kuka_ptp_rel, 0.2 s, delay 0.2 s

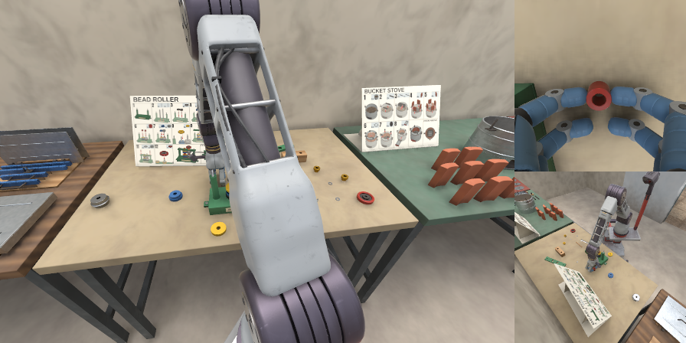R joints 34 39 103 0 38 13, 767 -314 3, 0 0 -100, 68 -73 0, 21, tips 19 -19 131, 18 18 131, -18 16 131, -18 -16 130. Torso joints 344. Head -56 37. Camera 283 118 530, 45 -66 -60, -82 -57 0

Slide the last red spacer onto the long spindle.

PTP_REL {A1 0.00, A2 -0.14, A3 -0.03, A4 0.00, A5 0.16, A6 0.00}
GRIP(3.2)
SET_thumb({thumb_x 0.0, thumb_y 5.9, thumb_z -3.4})
SET_index({index_x 0.0, index_y -8.7, index_z -5.5})
SET_middle({middle_x 0.0, middle_y -8.5, middle_z -5.6})
SET_ring({ring_x 0.0, ring_y 8.6, ring_z -4.9})
